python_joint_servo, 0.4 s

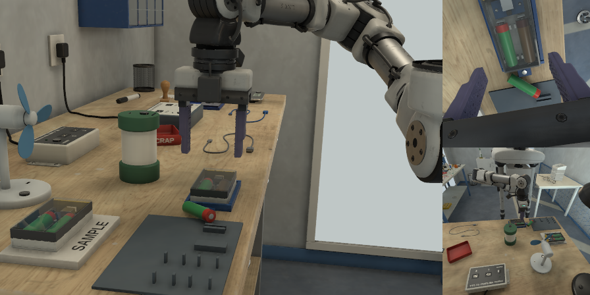R joints 79 111 -68 126 -60 93 -36, 580 -52 90, 1 0 -100, -100 3 -1, 72. Torso joints 529. Camera 468 712 291, 12 -96 -25, -99 -13 3
arm.servo_j([1.376, 1.946, -1.191, 2.203, -1.052, 1.629, -0.623])
arm.gripper.move(0.072)
torso.move(0.529)

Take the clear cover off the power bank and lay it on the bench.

arm.servo_j([1.423, 1.885, -1.266, 2.246, -1.143, 1.596, -0.662])
